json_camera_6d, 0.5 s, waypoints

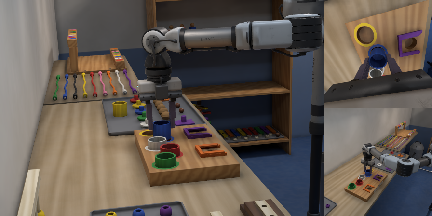R -2 43 1439, 5 97 24, 99 -9 14, 47. Base. Camera 481, -5 -97 -25
{"arm": {"position": [-0.002, 0.043, 1.439], "rotation": [-0.157, -0.231, 0.960, 0.986, -0.089, 0.140], "gripper": 0.047}, "base": [0.000, 0.000, 0.000]}

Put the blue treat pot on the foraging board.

{"arm": {"position": [-0.001, 0.066, 1.446], "rotation": [-0.156, -0.231, 0.960, 0.986, -0.088, 0.140], "gripper": 0.037}, "base": [0.000, 0.000, 0.000]}
